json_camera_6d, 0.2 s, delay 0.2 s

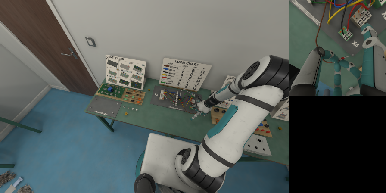R 454 126 900, -5 47 88, 89 41 -17, 5, tips 0 -11 132, 93 -30 143, 8 10 132, -5 6 132, -94 -30 143. Base. Camera 1760, 0 -55 -83
{"arm": {"position": [0.454, 0.126, 0.900], "rotation": [0.446, -0.780, 0.439, 0.894, 0.413, -0.174], "gripper": 0.005, "thumb": [0.000, -0.011, 0.132], "index": [0.093, -0.030, 0.143], "middle": [0.008, 0.010, 0.132], "ring": [-0.005, 0.006, 0.132], "little": [-0.094, -0.030, 0.143]}, "base": [0.000, 0.000, 0.000]}

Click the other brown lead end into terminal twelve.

{"arm": {"position": [0.448, 0.115, 0.906], "rotation": [0.079, -0.855, 0.513, 0.986, 0.142, 0.085], "gripper": 0.000, "thumb": [0.000, -0.010, 0.131], "index": [0.094, -0.031, 0.143], "middle": [0.006, 0.008, 0.131], "ring": [-0.003, 0.005, 0.130], "little": [-0.094, -0.030, 0.143]}, "base": [0.000, 0.000, 0.000]}
